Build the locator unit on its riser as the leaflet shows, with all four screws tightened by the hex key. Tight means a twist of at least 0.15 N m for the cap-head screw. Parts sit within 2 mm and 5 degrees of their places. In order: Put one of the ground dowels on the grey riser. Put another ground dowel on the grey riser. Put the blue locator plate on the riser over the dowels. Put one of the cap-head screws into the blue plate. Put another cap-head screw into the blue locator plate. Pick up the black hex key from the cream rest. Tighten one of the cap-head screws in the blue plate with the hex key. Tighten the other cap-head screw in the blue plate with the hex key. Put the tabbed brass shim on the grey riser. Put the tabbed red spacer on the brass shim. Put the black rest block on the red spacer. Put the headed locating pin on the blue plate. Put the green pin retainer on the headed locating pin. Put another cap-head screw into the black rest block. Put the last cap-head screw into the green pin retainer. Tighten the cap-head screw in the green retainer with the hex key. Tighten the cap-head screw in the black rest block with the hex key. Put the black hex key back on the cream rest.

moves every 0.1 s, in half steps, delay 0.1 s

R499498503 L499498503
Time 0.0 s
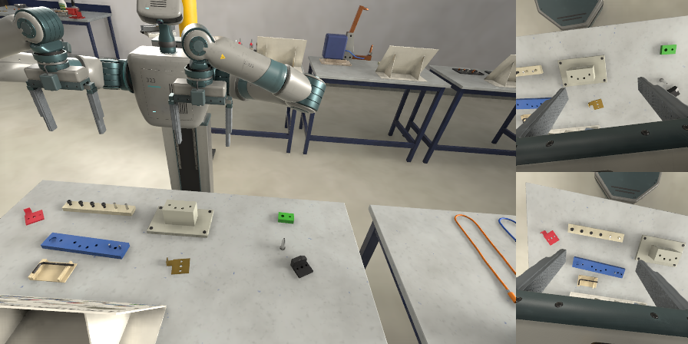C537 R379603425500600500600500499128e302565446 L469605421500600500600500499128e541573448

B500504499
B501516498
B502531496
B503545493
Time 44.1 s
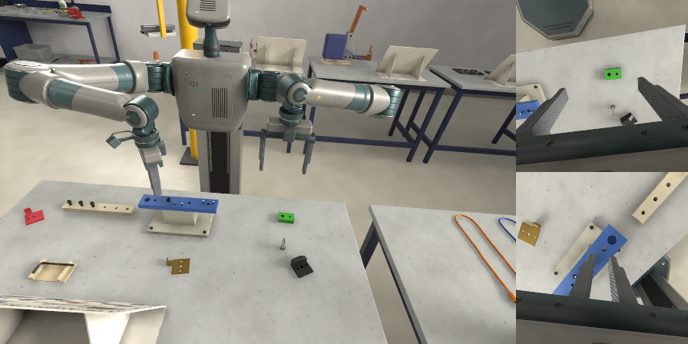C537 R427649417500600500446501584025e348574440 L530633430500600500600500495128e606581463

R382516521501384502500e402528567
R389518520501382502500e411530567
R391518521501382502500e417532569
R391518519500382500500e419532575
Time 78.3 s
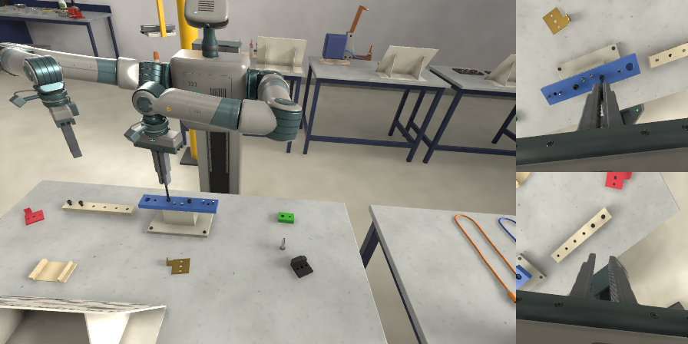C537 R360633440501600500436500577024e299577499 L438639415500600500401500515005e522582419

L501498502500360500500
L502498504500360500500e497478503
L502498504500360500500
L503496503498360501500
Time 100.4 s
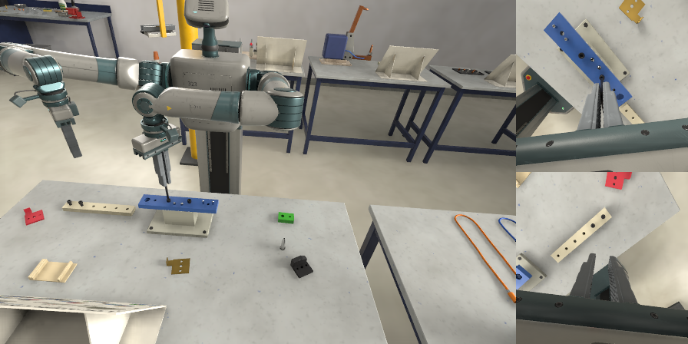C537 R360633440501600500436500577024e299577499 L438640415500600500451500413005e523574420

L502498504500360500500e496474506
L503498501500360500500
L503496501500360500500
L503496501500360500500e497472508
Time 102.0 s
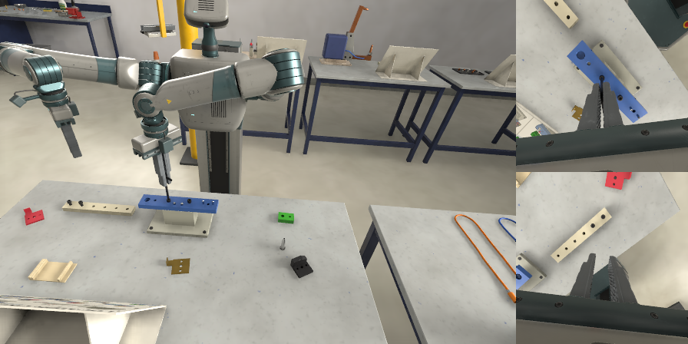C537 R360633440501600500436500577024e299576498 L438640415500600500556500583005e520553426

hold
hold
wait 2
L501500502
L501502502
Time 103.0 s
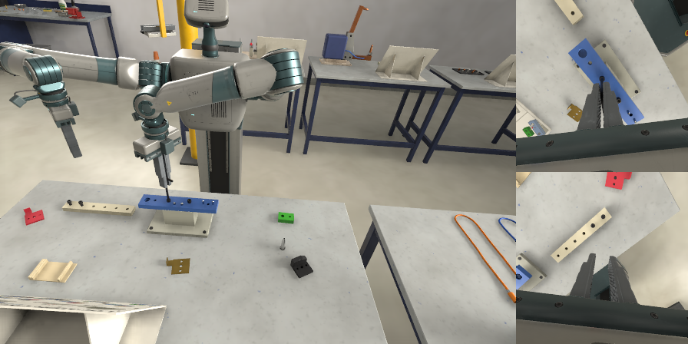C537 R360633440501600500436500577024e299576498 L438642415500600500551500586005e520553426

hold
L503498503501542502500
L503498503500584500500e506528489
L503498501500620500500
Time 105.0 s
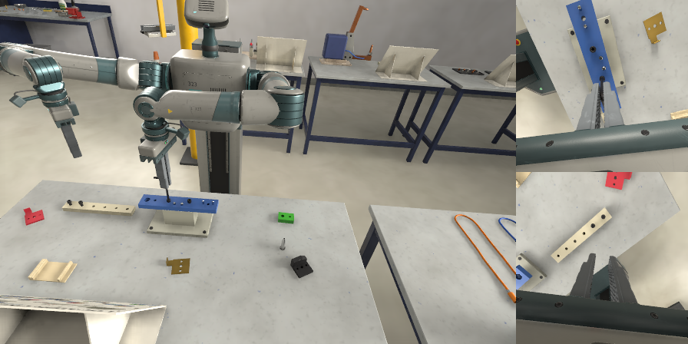C537 R360633440501600500436500577024e299577499 L438642415500600501480501402007e523573420

hold
hold
L502498504498472501500
L502496504498444501500
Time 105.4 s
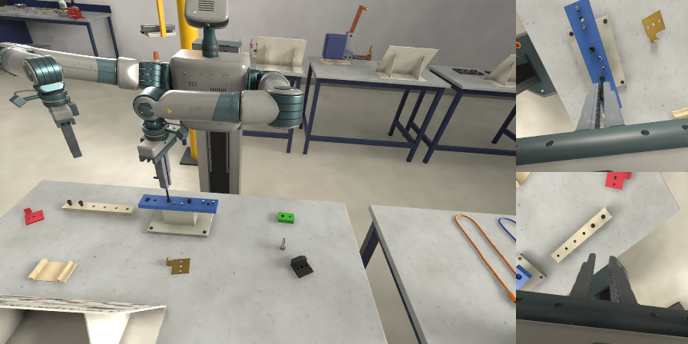C537 R360633440500600500436500577024e299577499 L438642415500600501479501402007e523573420

L502484504498436501500e498478505
L503468501498444501500
L507456501500440500500
L513454501500424500500
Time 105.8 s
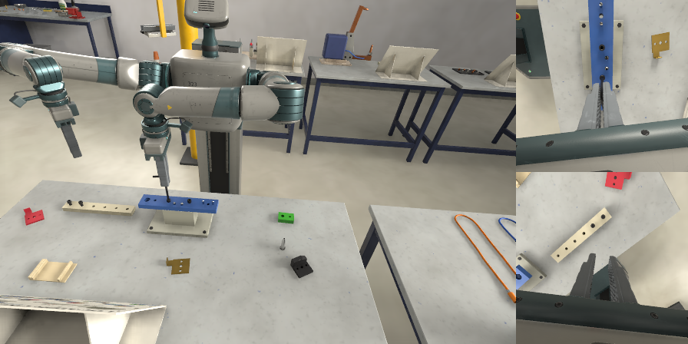C537 R360633440501600500436500577024e299577499 L438640415500600500512500401005e523570421

L522460499500406500500e512460512
L527464497500394500500e519458514
L531472497500388500500e523460514
L533478496500386500500e528464514
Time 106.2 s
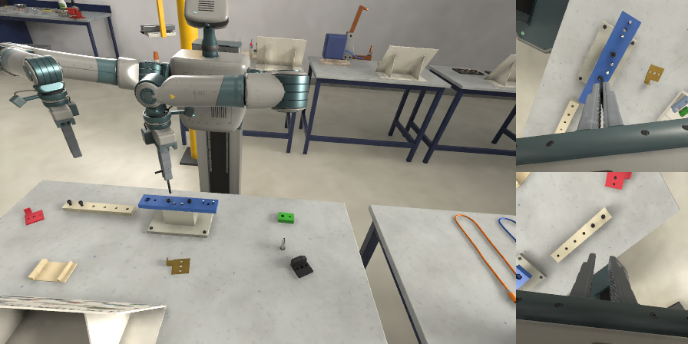C537 R360633440501600500436500577024e299577499 L441633415500600500562500421005e525563423

L536486497500386500500e528466514
L538490497500386500500e526468515
L538494497501386502500e529470516
L539496498501386502500e529472516
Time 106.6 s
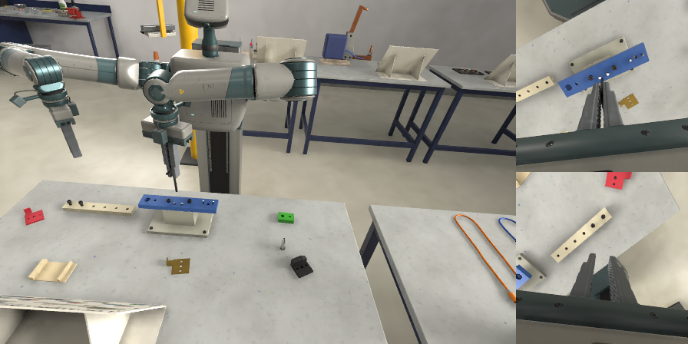C537 R360633440501600500436500577024e299577499 L447631414500600500597500476005e530557425

L540498496501388502500e529472516
L542500497500388500500
L541506495500398500500
L538512497500410500500
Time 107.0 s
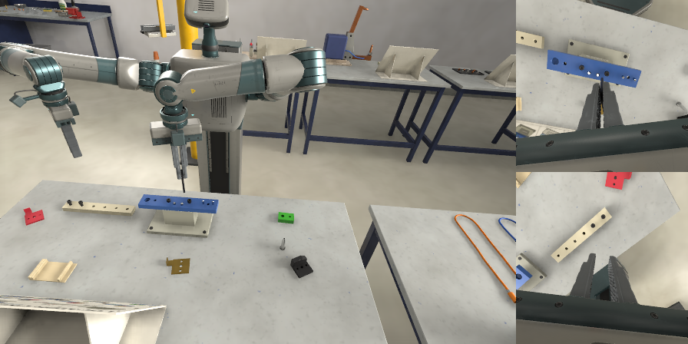C537 R360633440501600500436500577024e299577499 L453631413500600500592500540005e535551429

L528518499500432500500
L518522501500454500500
L509516500500474500500
hold
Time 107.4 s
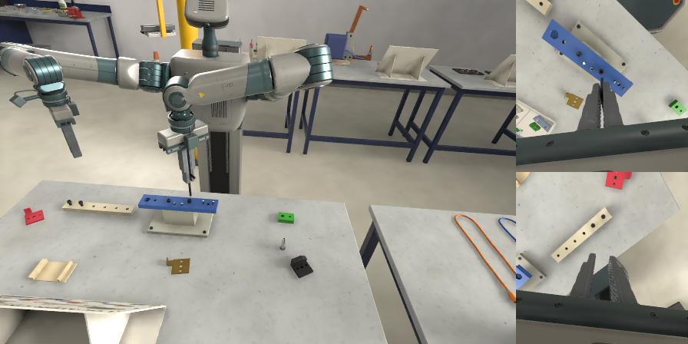C537 R360633440500600500436500577024e299577499 L457634412500600500570500571005e539550430

hold
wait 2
L495508509
L490516513
L489524514
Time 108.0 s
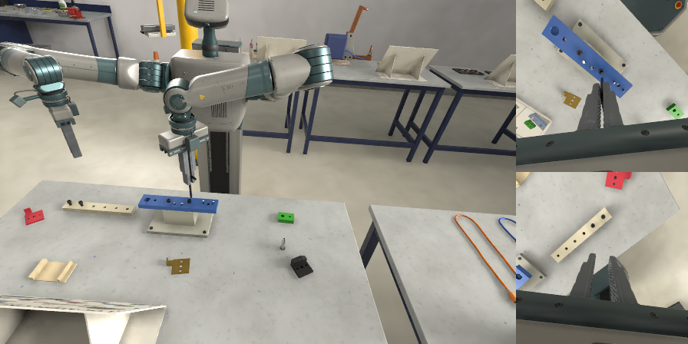C537 R360633440501600500436500577024e299577499 L457635412500600500568500573005e539550430

L491522510
L496514506
L500506504
hold
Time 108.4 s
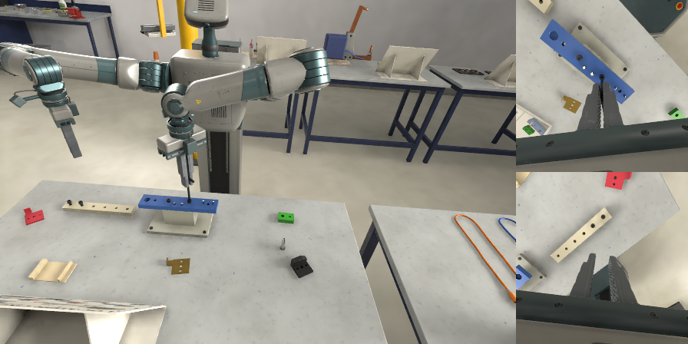C537 R360633440501600500436500577024e299577499 L455639414500600500568500573005e537552429

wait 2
L501500502
L503502501
L503506501e496500500
L503510501
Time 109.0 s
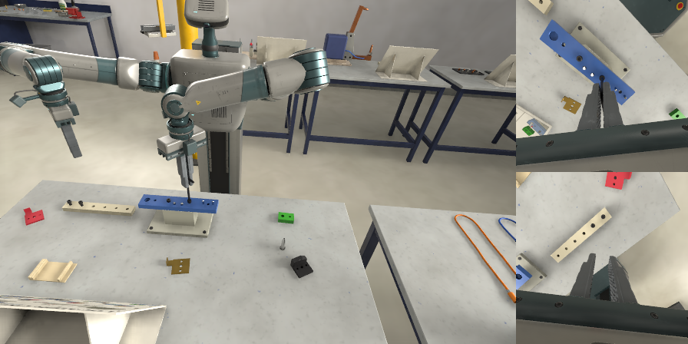C537 R360633440501600500436500577024e299577499 L455640414500600500568500573005e537552428

hold
hold
hold
hold
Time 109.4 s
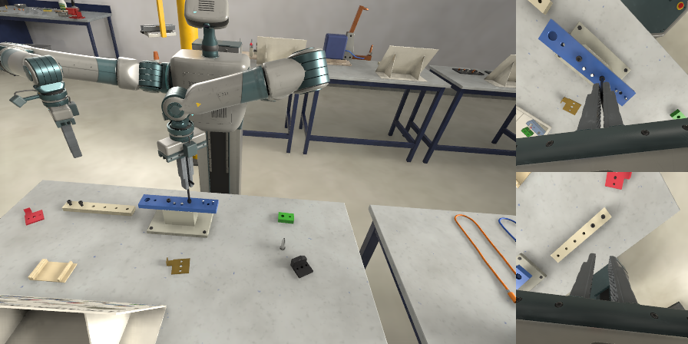C537 R360633440501600500436500577024e299577499 L455641414500600500568500573005e536552429

L503498501498544501500
L502498504498588501500
L501498502500624500500e509538485
L501498502500634500500
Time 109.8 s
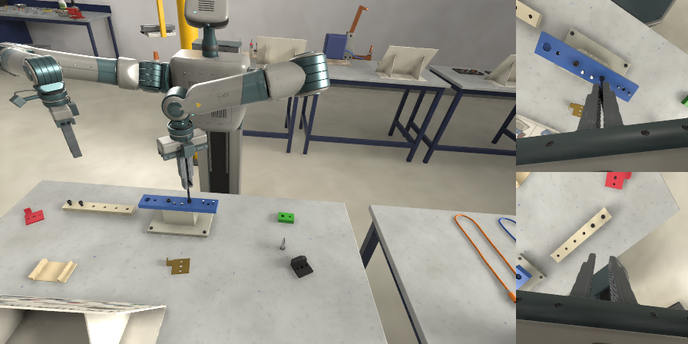C537 R360633440501600500436500577024e299577499 L455641414500600500586500551005e537554428

L501498502500636500500
L501498502500638500500e505536487
L501498502500638500500
L501498502500638500500
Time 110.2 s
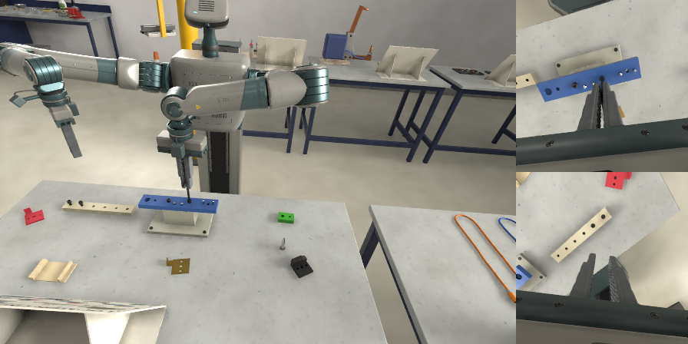C537 R360633440501600500436500577024e299577499 L455641414500600500597500475005e538560426

L501498502500638500500e504534489
L502498504500638500500
L502498504501638502500
L502498504501638502500e503530492
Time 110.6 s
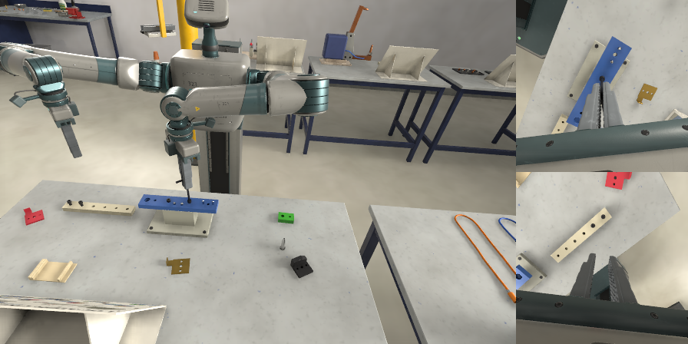C537 R360633440501600500436500577024e299577499 L455641414501600500549500413005e539565424

L502498504501636502500
L502498504500636500500
L502498504498638501500
L502498504500638500500e499526494
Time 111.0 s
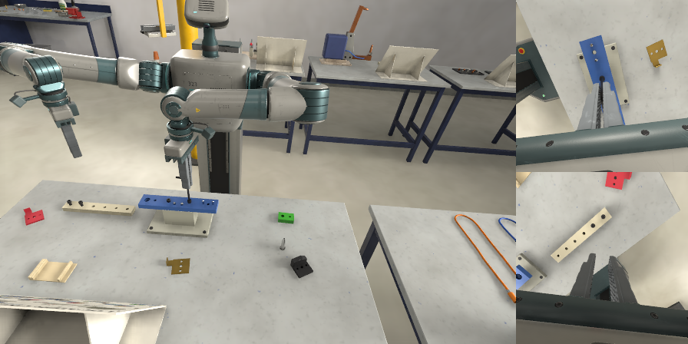C537 R360633440501600500436500577024e299577499 L455641414501600500473500404005e539570423

L502498504501638502500
L502498504501638502500
L502498504501638502500e502526495
L503498503500638500500
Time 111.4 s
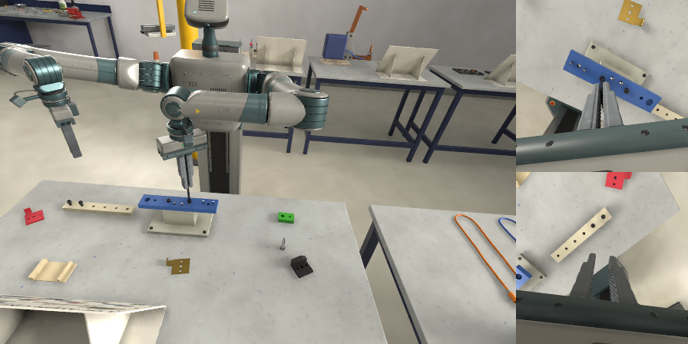C537 R360633440501600500436500577024e299577499 L455641414500600500412500453005e540575422

L503498503500638500500
L503498503500638500500
L503498503500638500500e498522496
L503500501502636499500
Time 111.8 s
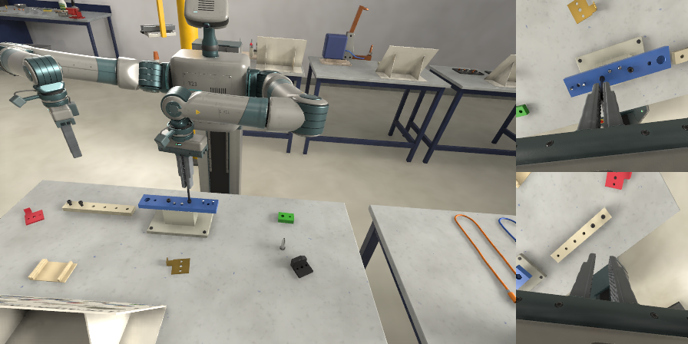C537 R360633440501600500436500577024e299577499 L455641414500600499405501530005e540578421

L503500501502626499500
L503498501502612499500
L503490503500576500500
L503484503501534502500e498494501
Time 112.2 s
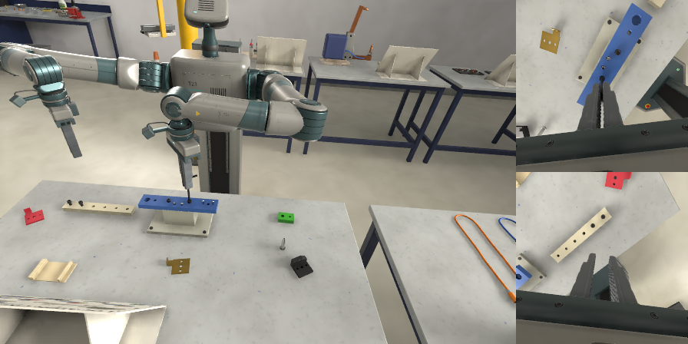C537 R360633440501600500436500577024e299577499 L455641414500600500447500585005e539582420

L502482504500480500500e499480503
L502488504500434500500
L500494504500398500500
L501498502500376500500
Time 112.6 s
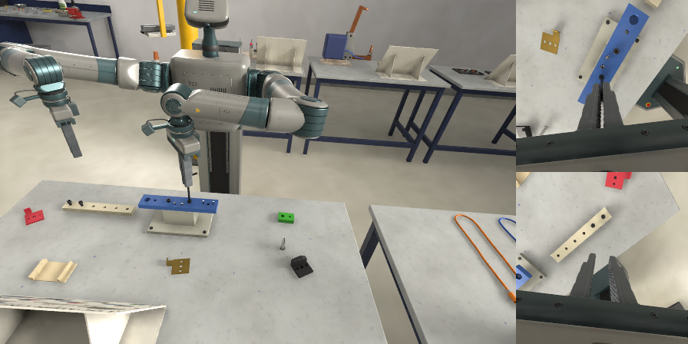C537 R360633440500600500436500577024e299577499 L455639415500600500437500578005e540580421

L501498502500364500500e499482503
L501498502500360500500
L502498504498360501500
L502498504498360501500e500476504
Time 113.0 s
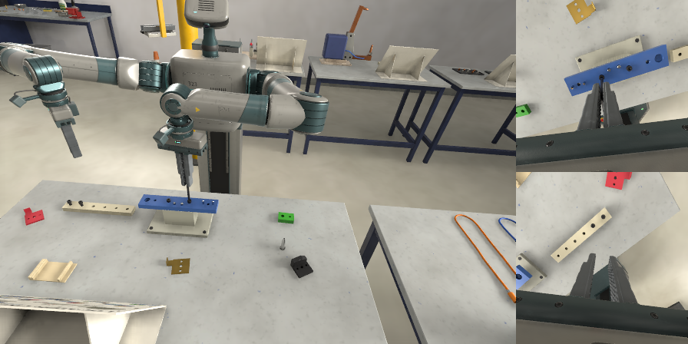C537 R360633440500600500436500577024e299577499 L455639414500600500401500512005e540577421

L501498502498360501500
L501498502500360500500
L501496502500360500500e496472506
L503498501500360500500
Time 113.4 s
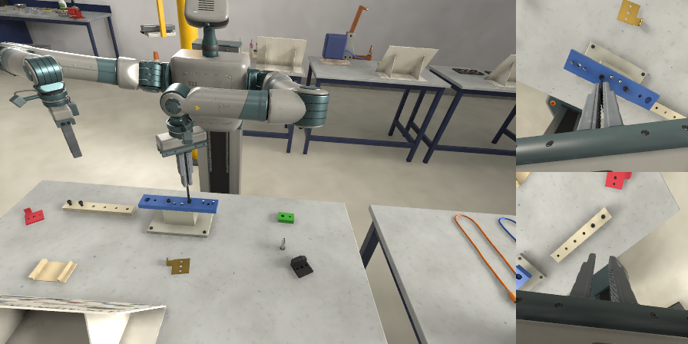C537 R360633440500600500436500577024e299577499 L455639415500600500423500436005e540573422

L503498501501360502500
L503498501501360502500e499474507
L503498501500360500500
L503498501500360500500
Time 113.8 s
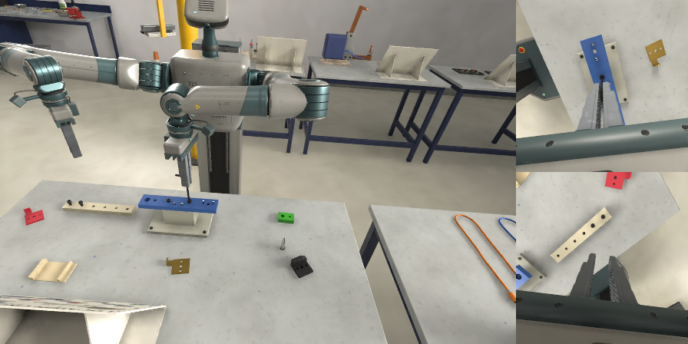C537 R360633440501600500436500577024e299577499 L455639414500600500493500400005e540568423

L501498502500360500500e492470508
L503498501498360501500
L503496501500360500500
L503498501500360500500e496468511
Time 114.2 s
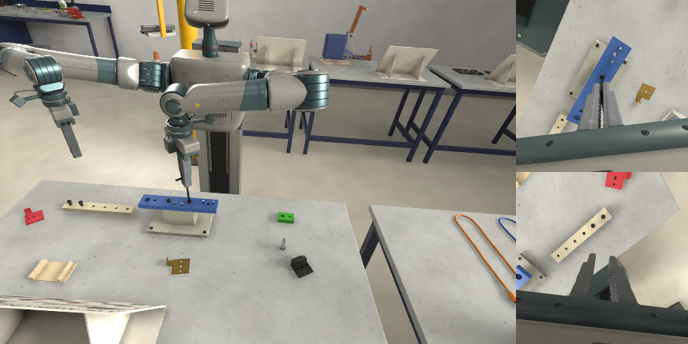C537 R360633440501600500436500577024e299577499 L455639414500600500567500426005e539563425

L503498501501360502500
L503498501498360501500
L503496503498360501500e493462514
L503498503500360500500
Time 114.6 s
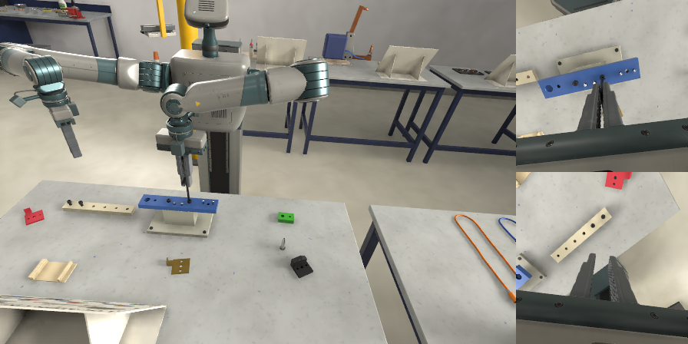C537 R360633440500600500436500577024e299577499 L455639414500600500600500498005e538557427

L503498503501360502500e487458516
L503498503501364502500
L503498501500388500500
L503498503498418501500
